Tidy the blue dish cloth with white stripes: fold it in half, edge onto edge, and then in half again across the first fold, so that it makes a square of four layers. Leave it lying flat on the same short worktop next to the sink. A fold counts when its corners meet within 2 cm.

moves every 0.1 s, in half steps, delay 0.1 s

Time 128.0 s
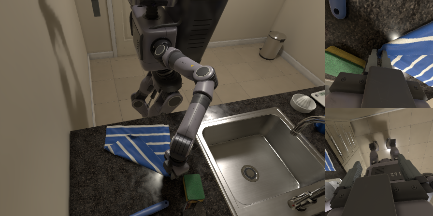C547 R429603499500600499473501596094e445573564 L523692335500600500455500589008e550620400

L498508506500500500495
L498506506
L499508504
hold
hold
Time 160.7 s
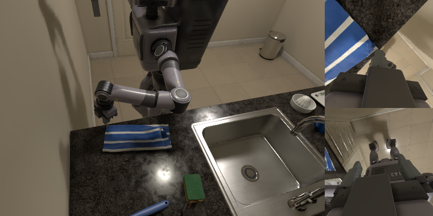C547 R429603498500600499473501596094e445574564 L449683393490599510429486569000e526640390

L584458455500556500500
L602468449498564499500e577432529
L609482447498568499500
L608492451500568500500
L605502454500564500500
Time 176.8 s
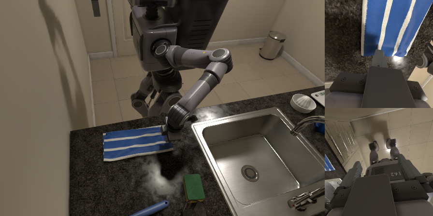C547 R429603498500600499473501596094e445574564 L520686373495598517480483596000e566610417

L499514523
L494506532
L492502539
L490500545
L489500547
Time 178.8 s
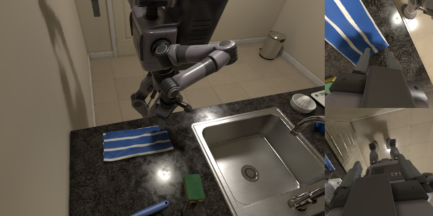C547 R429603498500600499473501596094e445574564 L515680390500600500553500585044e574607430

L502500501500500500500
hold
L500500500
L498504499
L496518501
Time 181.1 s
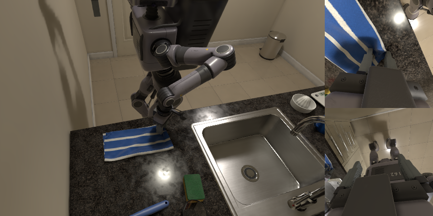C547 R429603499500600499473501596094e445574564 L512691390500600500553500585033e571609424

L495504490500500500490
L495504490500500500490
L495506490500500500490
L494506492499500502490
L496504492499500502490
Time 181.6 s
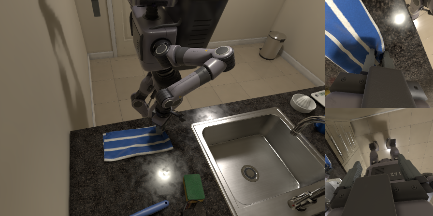C547 R429603499500600499473501596094e445574564 L511691388500600500553500585019e570610422

L496506492500500500493
L497506495500500500493
L499506497500500500493
hold
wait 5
L497498495500506500500
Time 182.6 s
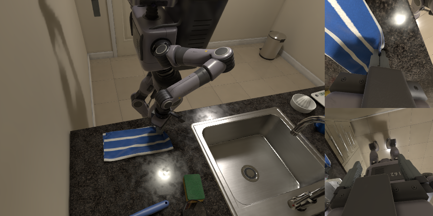C547 R429603499500600499473501596094e445574564 L510691387500600500553500585006e569610421

L496488492500514500500
L493478489500520500500
L492470487497524501500
L492472487497522501500
L492478491500518500500
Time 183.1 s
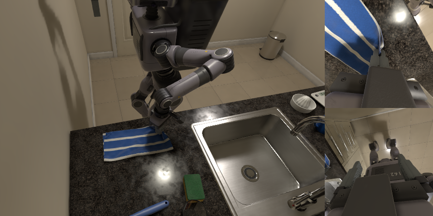C547 R429603498500600499473501596094e445574564 L509687385500600500564500577005e569611420

L496488494
L499496497500504500500
hold
hold
L496488494500508500500
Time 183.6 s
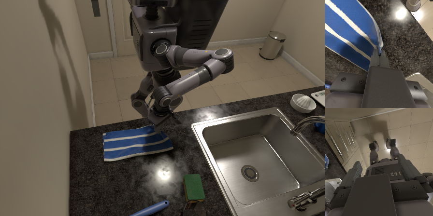C547 R429603498500600499473501596094e445574564 L508684383500600500570500571005e569611420

L487474488500522500500
L471454478501542498500
L457440471502558494500
L441440468503566490500
L429448471504568487500
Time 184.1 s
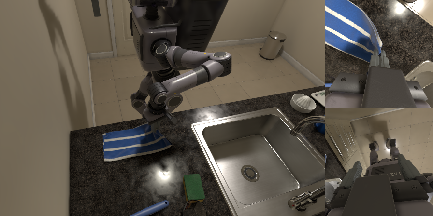C547 R429603498500600499473501596094e445574564 L502675379501600501587498549005e565612414

L419468478503570484500
L412490487501570484500
L411518497497568482500
L418538505497566484500
L434550510496560486500
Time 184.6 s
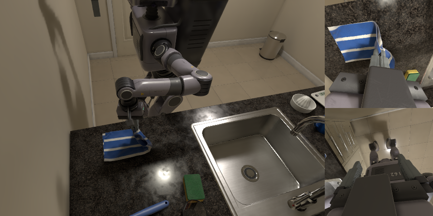C547 R429603498500600499473501596094e445574564 L481669374516599498598484487005e542624395

L451552514495552490500
L469540513494538494500
L482526509495524496500
L492512504
hold
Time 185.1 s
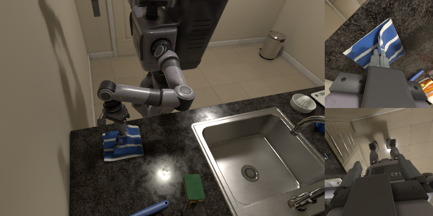C547 R429603498500600499473501596094e445574564 L469680377521597486583475450005e529637390

hold
L492502498499500497500
L487506496496500492500
L481512494495500490500e462522494
L479514493495500490500e462506494
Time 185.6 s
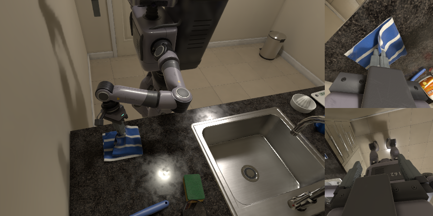C547 R429603498500600499473501596094e445574564 L468681377524596485581472449005e526640390

Re500502500 L477514495493500489500e459494495
L475518494492500487500e455498496
L477518493491500489500e461498498
L485516495494500492500e473502500
L492510498e485500500
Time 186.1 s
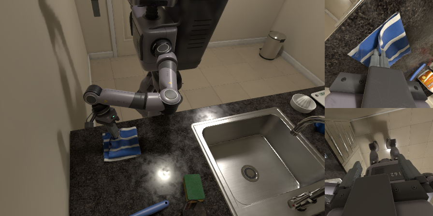C547 R429603498500600499473501596094e445573564 L461685375534592479578460451005e515641389

hold
L500500500500500500500
hold
hold
L496502501
L490502499
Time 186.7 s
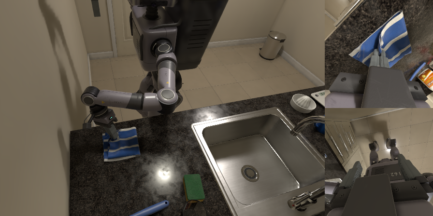C547 R429603498500600499473501596094e445574564 L460686375536591478577458452005e513641389

L488502498
L489502496
L490502497
L492502498
hold
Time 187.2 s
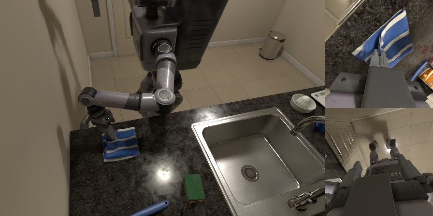C547 R429603498500600499473501596094e445574564 L458687374536591478577458452005e510641389

hold
hold
L497502503500500500521
L492504506
L489506507
L492504506
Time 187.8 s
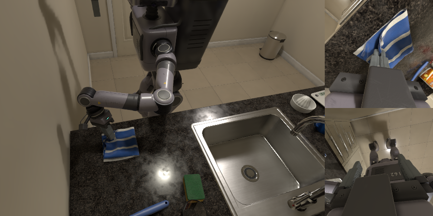C547 R429603498500600499473501596094e445574564 L456688375535591478577458452005e509642389

L492496504
L492486504e492488499
L492478506e490478499
L491472508501500503500e494474498
L496458505508500513500e518478497
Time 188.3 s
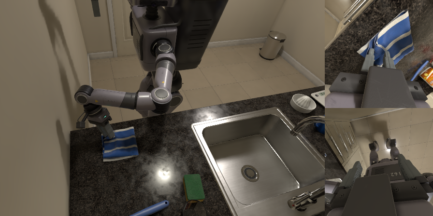C547 R429603498500600499473501596094e445574564 L454685376536591477577458452026e507640389

L503448499517500526500e542482499
L516456490522500536500
L525472487525500540500
L528488486523500535500
L523496488517500526500
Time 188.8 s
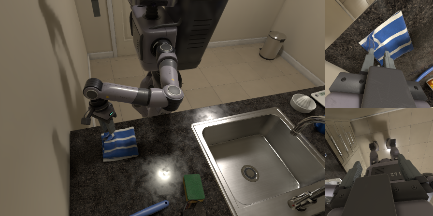C547 R429603498500600499473501596094e445574564 L456675375512599492584485448026e520636389

L513500492510500516500
hold
hold
hold
L510508501503494505474
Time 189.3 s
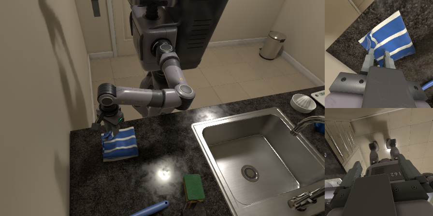C547 R429603498500600499473501596094e445574564 L459675373499600500585501447026e529635390

L519518500505488510500
L527532500508484513500
L529542501508482515500
L522546503508484515500
L511544504506490513500
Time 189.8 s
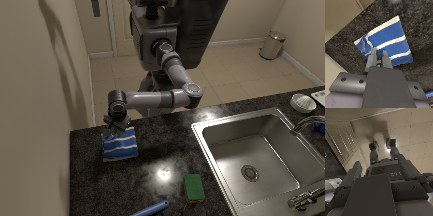C547 R429603498500600499473501596094e445574564 L465681373490599504589511457000e539635393

L499536502504496508500
L492524504
L481512507
L474504510
L471498512
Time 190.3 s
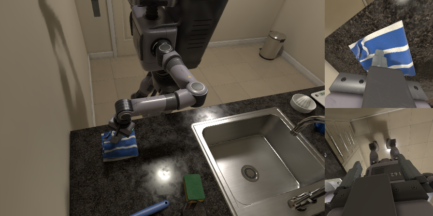C547 R429603498500600499473501596094e445574564 L464689375484598507590518461000e542635394

L471494512
L471494512
L470498514
L470502514
L469504513
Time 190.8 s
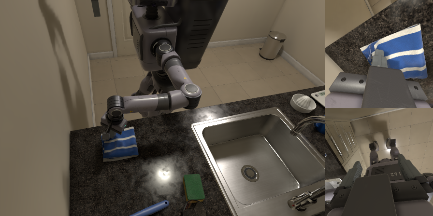C547 R429603498500600499473501596094e445574564 L456688378484598507590518461000e536636392

L469504511
L471504512
L470504514
L470504514
L471502512
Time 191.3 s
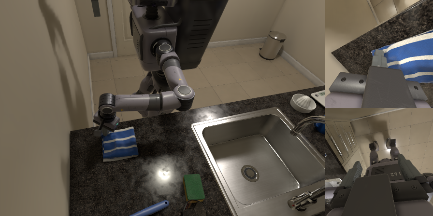C547 R429603498500600499473501596094e445574564 L448689381484598507590518461000e529637390

L474500510
L479494508
L486484506
L497466501498500493500
L511450493494500486500
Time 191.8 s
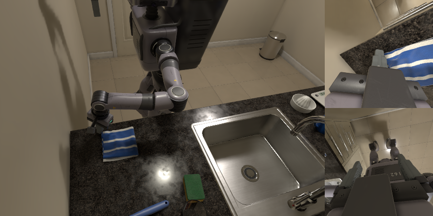C547 R429603498500600499473501596094e445574564 L442688384484598507590518461000e523637389

L531440470493508483500
L548444448492514485500
L548460448494516487500
L536478465495514490500
L518492483496508492500
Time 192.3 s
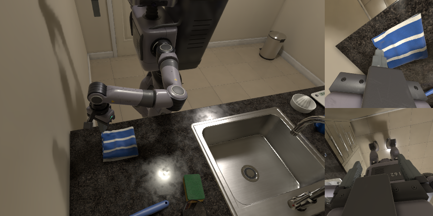C547 R429603498500600499473501596094e445574564 L450675375497600502588504453000e521636389

L506498494
hold
hold
L497494516497508497540
L493484534494518492540
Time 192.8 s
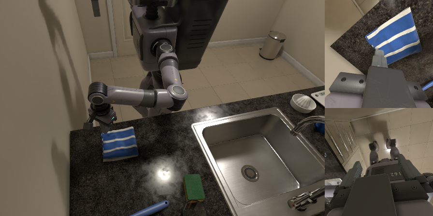C547 R429603498500600499473501596094e445574564 L453674373500600500587500450000e521636389

Re502500501 L486474563488534486540e469490498
L481470591483546480540e452486499
L483476606480548479540e443486501
L484488608478546478540e440474504
L489496599478540483517e441460508
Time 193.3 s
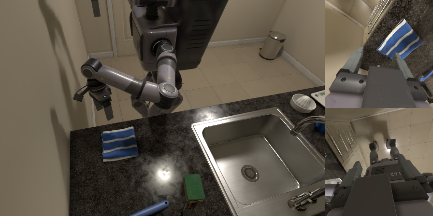C547 R429603498500600499473501596094e446574564 L449667395513598483562479425088e512633389

L492496585481532486500e446460510
L495498561487522489500e456466511
L497500537491514495500e472480508
L498502518e488490505
L500502506e497498501
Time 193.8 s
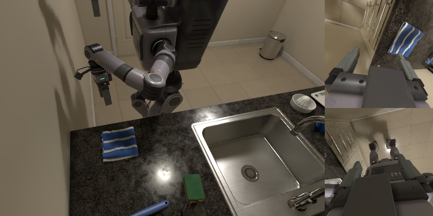C547 R429603498500600499473501596094e445573564 L447667412516593466541462417094e499624391

hold
hold
hold
hold
hold
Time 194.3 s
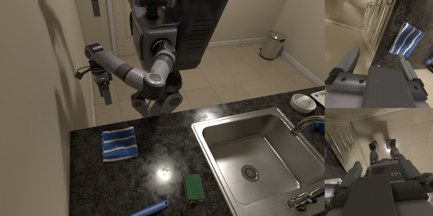C547 R429603498500600499473501596094e446574564 L447667412516593466541463417094e499624391

hold
hold
hold
hold
hold
